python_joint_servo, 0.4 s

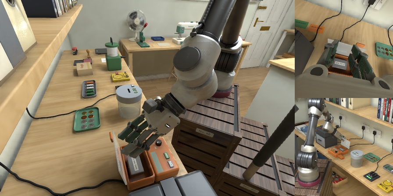R joints -82 29 106 99 -26 108, 442 529 147, 51 52 -69, 71 -71 -1, 40. Camera 293 750 480, 35 -75 -56, -89 -45 4
arm.servo_j([-1.431, 0.500, 1.858, 1.728, -0.452, 1.878])
arm.gripper.move(0.040)

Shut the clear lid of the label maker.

arm.servo_j([-1.299, 0.552, 1.664, 2.202, -0.407, 1.296])
